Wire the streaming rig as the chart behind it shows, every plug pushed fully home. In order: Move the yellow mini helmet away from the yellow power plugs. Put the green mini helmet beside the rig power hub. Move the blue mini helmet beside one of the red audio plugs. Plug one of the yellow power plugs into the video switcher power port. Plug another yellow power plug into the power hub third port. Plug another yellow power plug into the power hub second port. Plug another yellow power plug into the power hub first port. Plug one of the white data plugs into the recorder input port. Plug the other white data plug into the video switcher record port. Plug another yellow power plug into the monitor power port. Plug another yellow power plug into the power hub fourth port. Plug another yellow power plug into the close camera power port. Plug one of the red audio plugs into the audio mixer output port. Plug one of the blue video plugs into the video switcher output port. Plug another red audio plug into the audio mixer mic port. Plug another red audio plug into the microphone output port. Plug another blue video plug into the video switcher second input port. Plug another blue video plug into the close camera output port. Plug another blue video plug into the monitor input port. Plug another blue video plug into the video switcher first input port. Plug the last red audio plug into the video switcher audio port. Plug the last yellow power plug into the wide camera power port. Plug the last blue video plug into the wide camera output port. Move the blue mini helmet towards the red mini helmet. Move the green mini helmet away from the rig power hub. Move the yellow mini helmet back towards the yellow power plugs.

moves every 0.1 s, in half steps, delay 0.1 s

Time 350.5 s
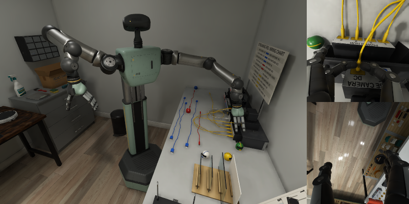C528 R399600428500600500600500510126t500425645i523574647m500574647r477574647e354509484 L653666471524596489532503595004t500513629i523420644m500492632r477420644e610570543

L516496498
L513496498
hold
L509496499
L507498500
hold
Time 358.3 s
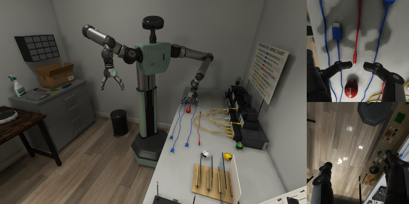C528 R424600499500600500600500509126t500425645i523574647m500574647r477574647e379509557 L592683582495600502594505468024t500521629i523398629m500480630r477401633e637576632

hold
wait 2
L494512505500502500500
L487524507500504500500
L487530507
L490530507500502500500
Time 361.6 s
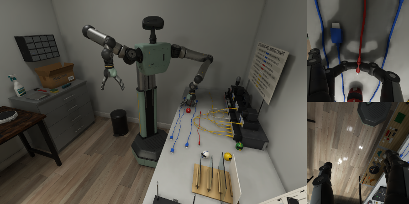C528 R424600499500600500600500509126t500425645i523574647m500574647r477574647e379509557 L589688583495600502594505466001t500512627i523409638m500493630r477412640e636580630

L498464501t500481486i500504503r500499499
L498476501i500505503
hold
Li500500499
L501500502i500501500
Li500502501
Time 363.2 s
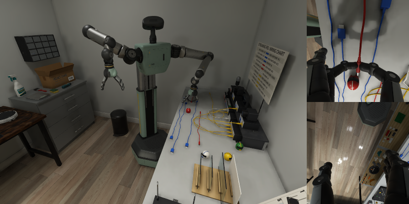C528 R424600499500600500600500509126t500425645i523574647m500574647r477574647e379509557 L592674581494600502595506469001t500512627i523420645m500493629r477416643e637574633

L560442477501464509500
L567448487503462510500
L575458505501462509500
L580470519499460508500
L584484518497460510500
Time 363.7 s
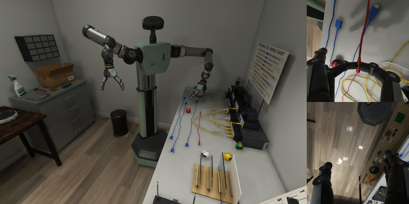C528 R424600499500600500600500509126t500425645i523574647m500574647r477574647e379509557 L610661578486599500599514502001t500512627i523420645m500493630r477416643e638566644

L587496509497462510500
L589500500497462507500
L589500500497462507500
L587502511496462508500
L583506526493462507500
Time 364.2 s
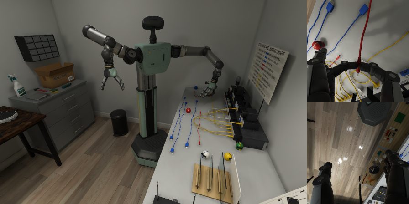C528 R424600499500600500600500509126t500425645i523574647m500574647r477574647e379509557 L635660579478597491590524537001t500512627i523420645m500493630r477416643e636564653

L577508546492462506500
L569508559494462505500
L560512570495460506500
L553514573495462506500
L549514578494464505500
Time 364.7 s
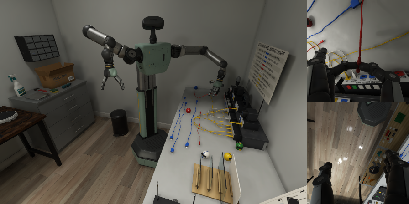C528 R424600500500600500600500509126t500425645i523574647m500574647r477574647e379509557 L655663593477595477568533566001t500512627i523420645m500493630r477416643e632562664

L547514582494466505500
L546514585495466504500
L549514585494468502500
L551518584494472502500
L554526582494474502500
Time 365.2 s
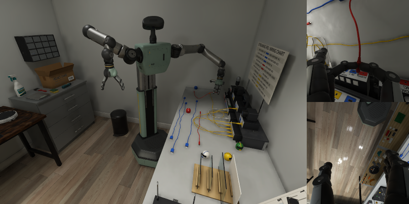C528 R424600500500600500600500509126t500425645i523574647m500574647r477574647e379509557 L669668615482592465543539581001t500512627i523420645m500493630r477416643e627559675

L554540562496480501500
L553554543497486500500
L543560518
L532558499
L521544492e516530454
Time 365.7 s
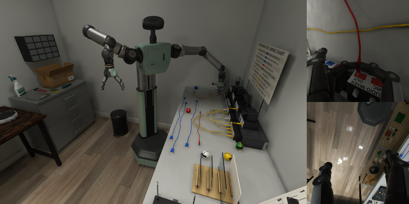C528 R424600500500600500600500509126t500425645i523574647m500574647r477574647e379509556 L683682627485590460531543585001t500512627i523420645m500493630r477416643e630565668

L514528492
L508510494
hold
hold
L498498501
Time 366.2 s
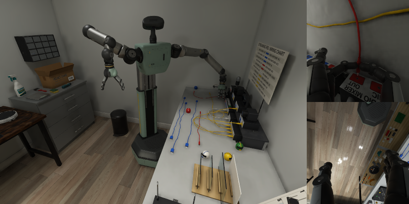C528 R424600500500600500600500509126t500425645i523574647m500574647r477574647e379509556 L686688626485591460531542585001t500512627i523420645m500493630r477416643e633570660

hold
Li500493495r500491494
Li500483488
Li500480487
Li500483488r500492494
Li500490492r500492494
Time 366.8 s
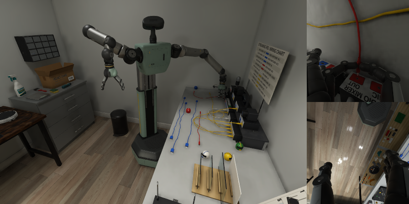C528 R424600500500600500600500509126t500425645i523574647m500574647r477574647e379509556 L686688626486591460531542585001t500512627i523406636m500493630r477411640e633570660

Lr500492494
Lr500492493
Lr500492493
hold
hold
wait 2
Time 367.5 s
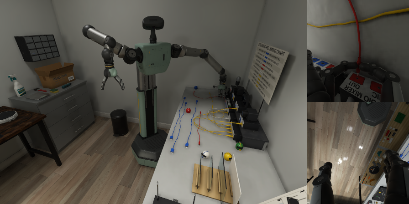C528 R424600500500600500600500509126t500425645i523574647m500574647r477574647e379509556 L686688626486591460531542585001t500512627i523396628m500493630r477403634e633570660

L497496500
hold
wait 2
L502500499500498500500
L508502497
L509502496
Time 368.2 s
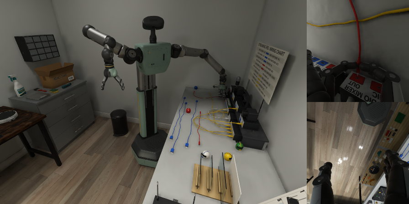C528 R424600500500600500600500509126t500425645i523574647m500574647r477574647e379509556 L686688625486591460530542585001t500512627i523396628m500493630r477402634e633570660

L509500496
L506498498
L504496499
L503496498
L505498496
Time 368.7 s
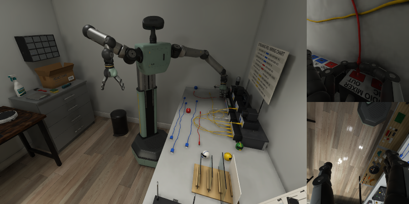C528 R424600500500600500600500509126t500425645i523574647m500574647r477574647e379509556 L689688624486591460530542585001t500512627i523396628m500493630r477402634e633572657

L508498497
L511498495
L515496494
L517494493r500492493
L519494492500498497500
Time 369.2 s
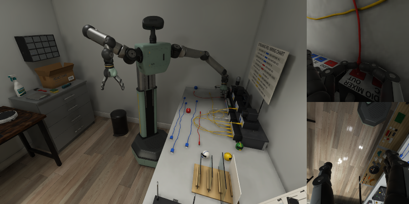C528 R424600500500600500600500509126t500425645i523574647m500574647r477574647e379509556 L691688624485591460531542585001t500512627i523396628m500493630r477402633e634575654

L519496492r500493493
L519496489
L519494489r500498498
Lr500499499
L513494493r500499499
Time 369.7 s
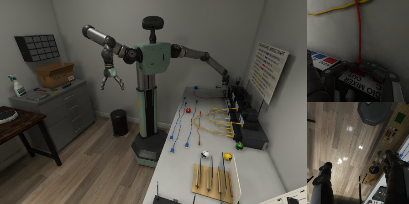C528 R424600500500600500600500509126t500425645i523574647m500574647r477574647e379509556 L693689623486591461530542586001t500512627i523396628m500493630r477396628e634577651

L509494496
L505494496
L503494498
hold
hold
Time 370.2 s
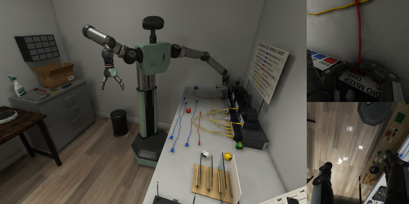C528 R424600500500600500600500509126t500425645i523574647m500574647r477574647e379509556 L693689623486591461530542586001t500512627i523396628m500493630r477397629e634576652

hold
L503496498t500490494m500518488r500500499
L502496499500500500500t500499500m500501500
Lt500501500m500501500
Lm500500499r500498499
L499498498t500501499m500500499r500498499
L497494500m500499499
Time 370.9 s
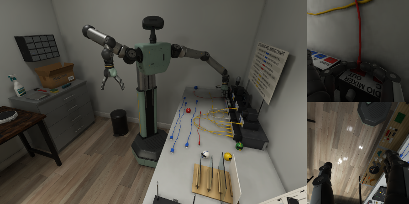C528 R424600499500600500600500509126t500425645i523574647m500574647r477574647e379509556 L693688623486591461530542586005t500514628i523396628m500492631r477398630e634576652

L491472501t500504499m500495499r500499499
L479448505t500508500i500500501m500490500
L456434514500498500500t500512501m500487501r500499499
L436430521500496500500t500510502i500501501m500489501r500499499
L426426521500490500500t500505501
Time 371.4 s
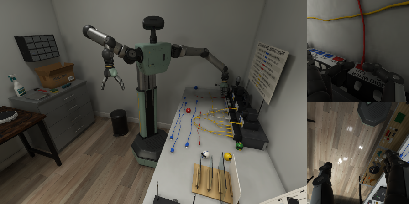C528 R425600499500600500600500509126t500425645i523574647m500574647r477574647e379509557 L689679624487591461529541586020t500521628i523396628m500483630r477398630e632566663

L426424517499484498500
L433422506492474496500i500498498m500498500
L441424493488466494500e413492605
L443442486489462495500e416502582
L446462483493462500500
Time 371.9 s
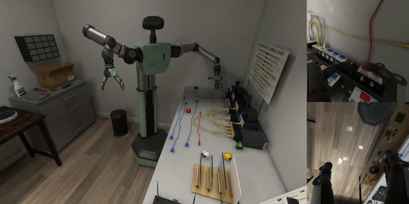C528 R424600500500600500600500509126t500425645i523574647m500574647r477574647e379509556 L672658627500590456514544589032t500526628i523399631m500476631r477399630e613558693

L466480487497476502500
L489492495
hold
hold
hold
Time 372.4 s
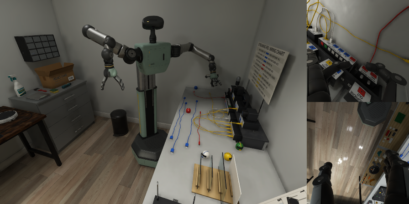C528 R424600500500600500600500509126t500425645i523574647m500574647r477574647e379509556 L664652624508588454497547588032t500526629i523399631m500476631r477399630e604558701

hold
hold
L498500501
hold
L498500501
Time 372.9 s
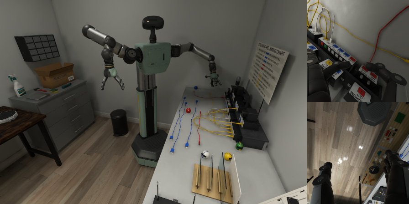C528 R424600500500600500600500509126t500425645i523574647m500574647r477574647e379509556 L664653624508588453497547588032t500526629i523399631m500476631r477399630e604558701

hold
hold
B502497500
B508490500
B516480500
B524470500
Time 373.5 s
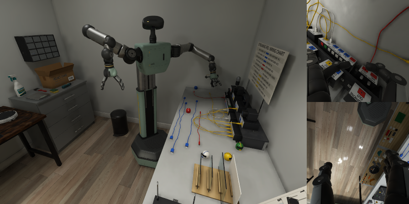C528 R424599499500600500600500509126t500425645i523574647m500574647r477574647e378509554 L664653623508588453497547588032t500526629i523399631m500476631r477399630e603558699

B531461500
B536455500
B538452500
B537454499
B535456499
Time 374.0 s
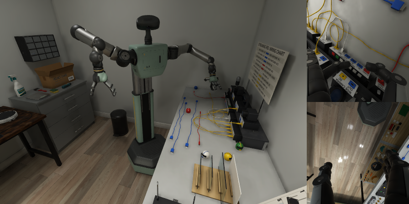C528 R413600471500600500600500509126t500425645i523574647m500574647r477574647e368509529 L653652596508588453498547588032t500526629i523399631m500476631r477399630e593558674

B531461500
B524469500
B517479500
B509489500
hold
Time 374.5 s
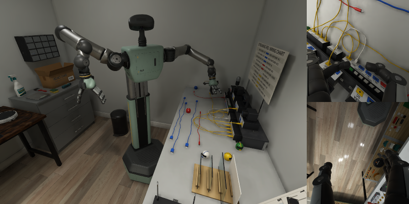C528 R403601448500600501600500509126t500425645i523574647m500574647r477574647e359509506 L644652573508588454498546589032t500526629i523399631m500476631r477399630e584558651

hold
hold
hold
hold
hold
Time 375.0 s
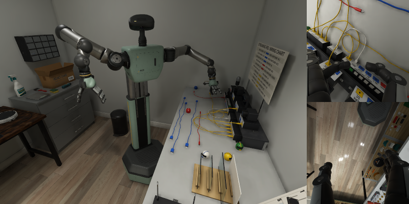C528 R404600449500600500600500509126t500425645i523574647m500574647r477574647e359509505 L644653573508588453498547588032t500526629i523399631m500476631r477399630e584558650

hold
hold
L495500504500498500500
L477508506507482503500
L458516510514466505500
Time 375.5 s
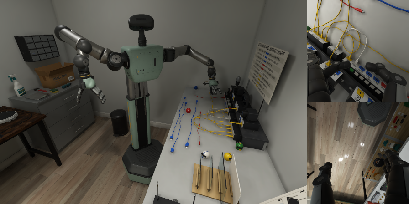C528 R404600448500600500600500509126t500425645i523574647m500574647r477574647e359509505 L644653573508588454497547588032t500526629i523399631m500476631r477399630e583558650

L449518522516458506500
L451520535519452506500
L454524545523448508500e489500508
L459528552523448508500e495502504
L463528554520448508500e501498502
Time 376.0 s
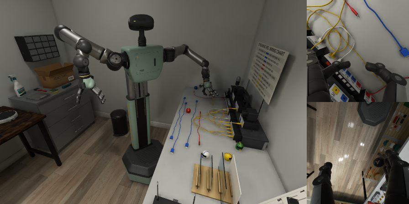C528 R404600448500600500600500509126t500425645i523574647m500574647r477574647e359509505 L632659581517595474458531585032t500526629i523399631m500476631r477399630e578557653

L464530556520448508500e509496496
L466530556519446509500e513498491
L469530557516446508500e514500492
L470534558514446509500e513506493
L471538555510450510500
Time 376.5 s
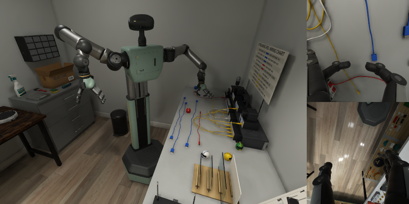C528 R404600448500600500600500509126t500425645i523574647m500574647r477574647e359509505 L623668597516599500419513557032t500526629i523399631m500476631r477399630e580557652

L474546546507464507500
L476550535505480504500
L482546520501492502500
L489538505
L494522499
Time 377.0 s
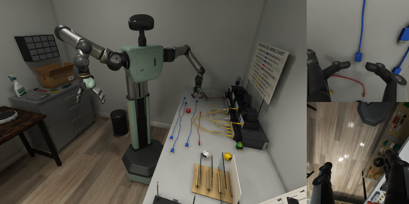C528 R404600448500600500600500509126t500425645i523574647m500574647r477574647e359509505 L616680608508599509405505532032t500526629i523399631m500476631r477399630e582559650

hold
hold
hold
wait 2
L502500499
hold
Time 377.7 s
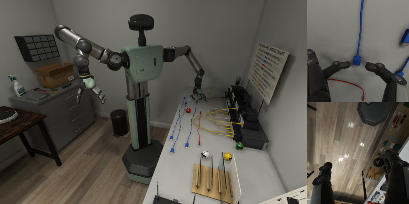C528 R404600448500600500600500509126t500425645i523574647m500574647r477574647e359509505 L616683607509599509405505532032t500526629i523399631m500476631r477399630e584560649

hold
hold
L502510503500502500500
L506522505500504500500
L507528507
